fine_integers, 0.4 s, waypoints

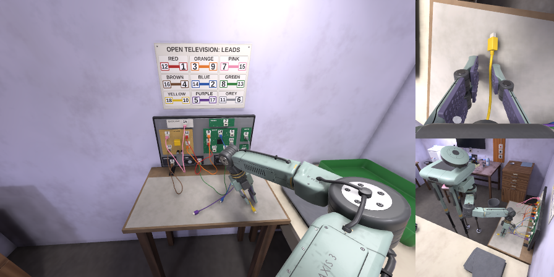R 675 -221 28, -12 -42 -90, -22 89 -39, 19. Base. Head -3 27. Camera 247 -5 560, 89 -5 -45, -5 -100 0
67526,-22088,2783,2935,-28975,6209,1932,0,0,0,-540,4704

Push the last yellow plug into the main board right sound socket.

68214,-22371,7313,1287,-28560,3230,2205,3,1,1,-535,4705
